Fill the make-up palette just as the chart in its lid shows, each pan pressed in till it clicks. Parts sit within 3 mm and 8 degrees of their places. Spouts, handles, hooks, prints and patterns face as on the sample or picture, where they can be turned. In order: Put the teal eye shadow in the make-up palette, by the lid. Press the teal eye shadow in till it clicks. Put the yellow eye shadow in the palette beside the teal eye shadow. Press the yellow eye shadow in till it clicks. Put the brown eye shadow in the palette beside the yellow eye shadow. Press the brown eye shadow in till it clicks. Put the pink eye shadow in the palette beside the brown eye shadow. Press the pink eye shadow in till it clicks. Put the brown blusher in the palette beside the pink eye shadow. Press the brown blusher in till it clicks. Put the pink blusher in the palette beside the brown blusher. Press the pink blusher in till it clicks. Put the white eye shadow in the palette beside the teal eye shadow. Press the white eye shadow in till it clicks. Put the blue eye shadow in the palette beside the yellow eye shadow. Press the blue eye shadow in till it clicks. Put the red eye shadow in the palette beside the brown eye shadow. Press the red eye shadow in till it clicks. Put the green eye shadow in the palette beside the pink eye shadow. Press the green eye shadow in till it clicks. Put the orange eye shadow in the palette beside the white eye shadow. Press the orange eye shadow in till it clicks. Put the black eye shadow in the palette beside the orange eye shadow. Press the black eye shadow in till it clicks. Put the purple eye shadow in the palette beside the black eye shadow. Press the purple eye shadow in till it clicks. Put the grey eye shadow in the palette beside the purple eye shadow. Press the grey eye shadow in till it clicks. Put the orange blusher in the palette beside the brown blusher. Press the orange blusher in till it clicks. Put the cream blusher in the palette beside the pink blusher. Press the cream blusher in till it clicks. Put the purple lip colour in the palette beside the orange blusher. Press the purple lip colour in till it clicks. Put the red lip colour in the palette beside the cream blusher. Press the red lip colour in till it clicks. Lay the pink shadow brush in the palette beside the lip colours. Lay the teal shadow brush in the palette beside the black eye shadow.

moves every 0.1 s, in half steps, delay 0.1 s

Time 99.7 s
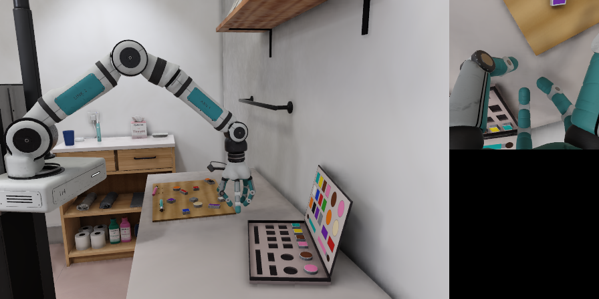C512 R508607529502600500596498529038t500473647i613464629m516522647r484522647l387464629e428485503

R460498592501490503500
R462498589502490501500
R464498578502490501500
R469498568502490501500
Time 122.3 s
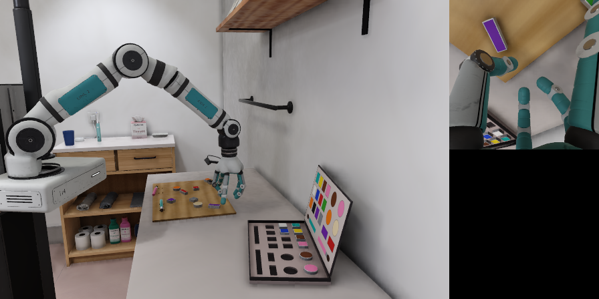C512 R503607546501600500600499509038t500473646i605466636m516522647r484522647l390465632e426486511

R433498589500494500500
R433498589502494501500
R433498589502494501500
R433498589500494500500
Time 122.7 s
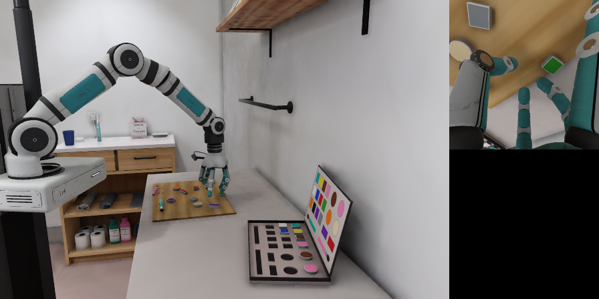C512 R487607569501600500599499514038t500473646i605466636m516522647r484522647l390465632e419485520

R434498587500494500500
R436498583502494501500
R443498574502494501500
R453500561502494501500
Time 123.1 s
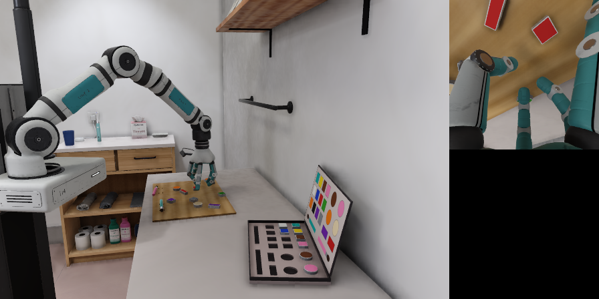C512 R473607588500600500598500518038t500473646i605466636m516522647r484522647l390465632e413486529

R464500544500496500500
R474500531500496500500
R483500518
R492500507
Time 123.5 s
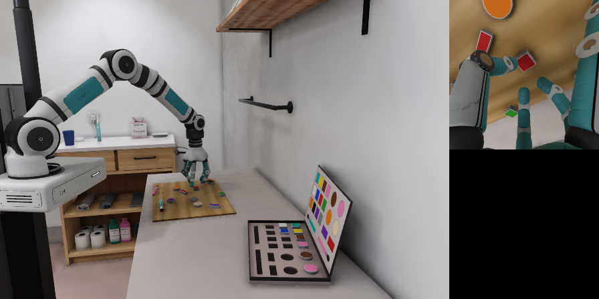C512 R467608598500600500598500522038t500473646i605466636m516522647r484522647l390465632e410488534

hold
hold
hold
R498514499
R498530499500498500500
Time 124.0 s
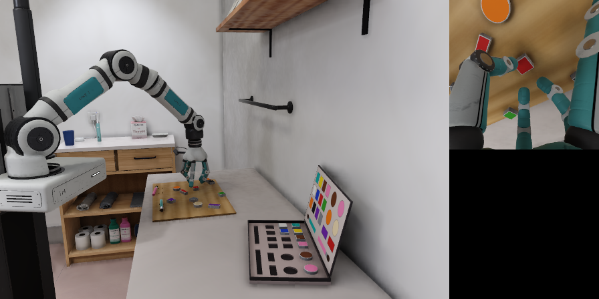C512 R466608598500600500598500522038t500473646i605466636m516522647r484522647l390465632e410488535

R496532498
R497524496t500501500i507498493m499498500r501498500l497499497
R499514497t500505500m497496500r503496500
R498506499r503496500
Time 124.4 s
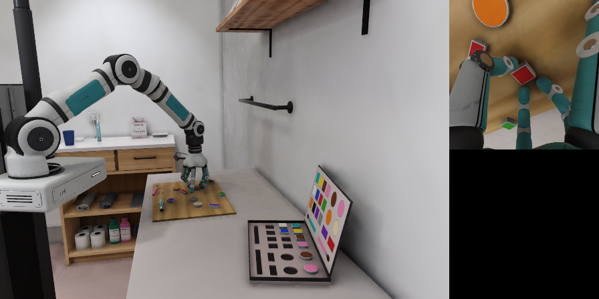C512 R466615598500600500597500523036t500474646i606466635m516521647r484521647l390465632e411491536

R498502499t500505500m496495500r504496500
Rt500505500i505498495m497496500r503496500
Rt500501499m499498499r501498499
Rt500502498i503499497m499498498r501498498l499499499
R498496499i501500499l501500500
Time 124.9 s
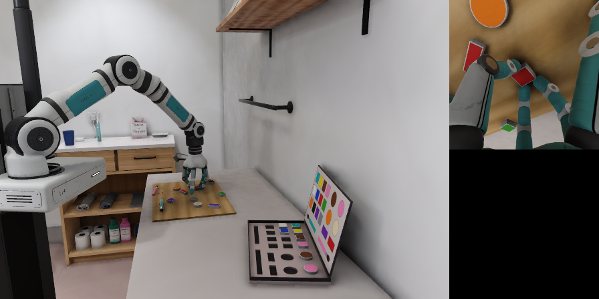C512 R466616598500600500597500522027t500478647i608465633m513517648r488517647l390465632e411492537

R498488499t500504499m498497499r501497499
R499476497i501500500l501500501
R501466489
R509462480500502500500
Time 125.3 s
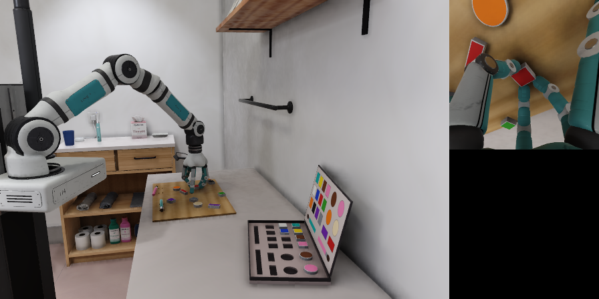C512 R466614598500600500597500522027t500478646i607466635m512517647r487517647l394465635e411491536

R524470461500504500500i499500500l499500499
R537482441500506500500i497501502
R549490424500506500500
R556496412500506500500i497501502m499497499l501501501
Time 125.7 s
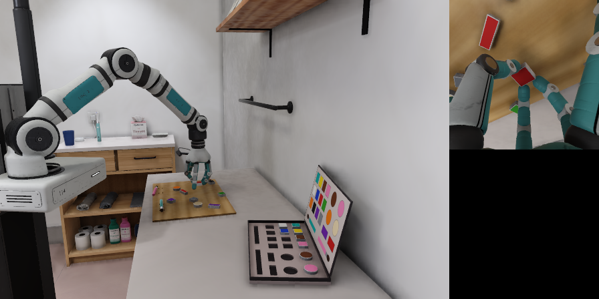C512 R471608590500600500598500520027t500478647i606466635m512517647r487517647l393465634e412486531

R558496407500506500500
R557498406500506500500l502501502
R558498407500506500500
R559498405498506499500m499497498l500499500
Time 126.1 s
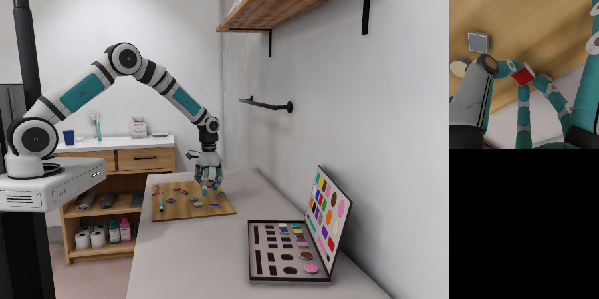C512 R484607571500600500599500515027t500478647i603467637m512517647r487517647l394466635e417484522

R559498405498506499500l499499499
R558498407
R558498407500506500500
R560498408501506498500
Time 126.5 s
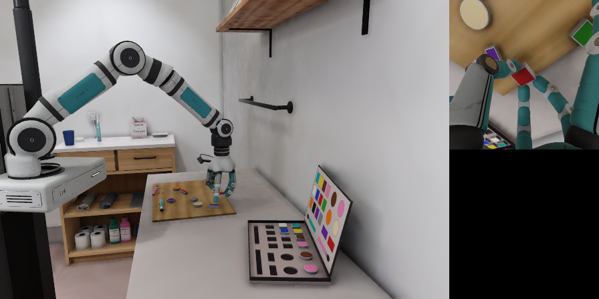C512 R497608550500600500599500512026t500478647i603467637m512517647r487517647l394465635e424485512

R560498408499506497500
R558498407498506499500
R559496405500506500500
R559498405500506500500
